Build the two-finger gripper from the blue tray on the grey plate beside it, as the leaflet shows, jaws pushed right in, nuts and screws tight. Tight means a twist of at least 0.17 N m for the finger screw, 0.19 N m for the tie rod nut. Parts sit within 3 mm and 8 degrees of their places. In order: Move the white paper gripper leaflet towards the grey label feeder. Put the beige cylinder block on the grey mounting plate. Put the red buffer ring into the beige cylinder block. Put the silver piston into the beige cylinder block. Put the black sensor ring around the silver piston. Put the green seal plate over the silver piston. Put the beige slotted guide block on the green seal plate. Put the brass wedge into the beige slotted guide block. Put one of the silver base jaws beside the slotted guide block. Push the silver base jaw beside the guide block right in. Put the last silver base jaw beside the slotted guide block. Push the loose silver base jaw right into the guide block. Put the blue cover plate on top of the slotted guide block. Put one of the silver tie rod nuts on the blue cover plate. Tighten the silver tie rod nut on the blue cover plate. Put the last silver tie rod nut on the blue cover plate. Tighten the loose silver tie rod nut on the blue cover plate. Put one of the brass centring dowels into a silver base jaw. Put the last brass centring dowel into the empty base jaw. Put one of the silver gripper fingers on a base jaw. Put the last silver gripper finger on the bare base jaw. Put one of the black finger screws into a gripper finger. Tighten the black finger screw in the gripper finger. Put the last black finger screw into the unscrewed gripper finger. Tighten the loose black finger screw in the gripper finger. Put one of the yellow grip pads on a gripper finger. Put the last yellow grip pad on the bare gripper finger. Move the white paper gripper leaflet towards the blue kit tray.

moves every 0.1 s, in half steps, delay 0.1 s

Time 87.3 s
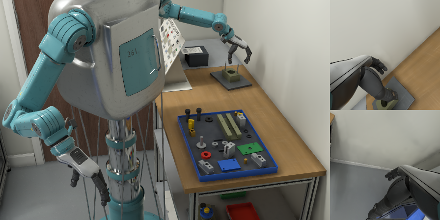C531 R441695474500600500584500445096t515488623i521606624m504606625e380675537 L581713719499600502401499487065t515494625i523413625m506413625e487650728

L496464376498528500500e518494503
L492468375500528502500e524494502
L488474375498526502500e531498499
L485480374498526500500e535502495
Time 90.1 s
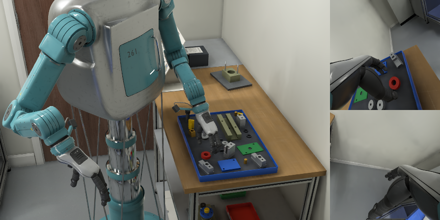C531 R441695474500600500584500445096t515488623i521606624m504606625e380675537 L532739585500600500442500581065t515494625i523413625m506413625e504687676

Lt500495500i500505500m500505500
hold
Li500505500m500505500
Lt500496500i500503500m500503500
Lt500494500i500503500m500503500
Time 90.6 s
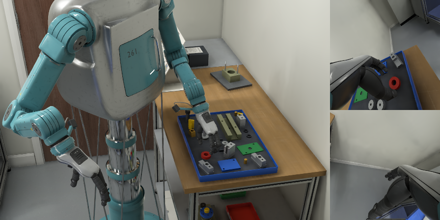C531 R441695474500600500584500445096t515488623i521606624m504606625e380675537 L532739585500600500442500581056t516489625i523418625m506418625e504687676

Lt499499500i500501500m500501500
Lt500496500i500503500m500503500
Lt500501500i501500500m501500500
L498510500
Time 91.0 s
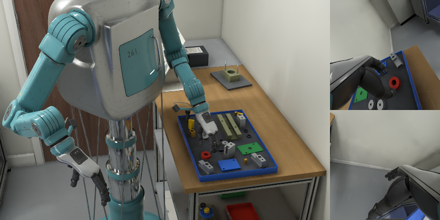C531 R441695474500600500584500445096t515488623i521606624m504606625e380675537 L532739585500600500442500581048t515485625i524421625m506421625e504687676

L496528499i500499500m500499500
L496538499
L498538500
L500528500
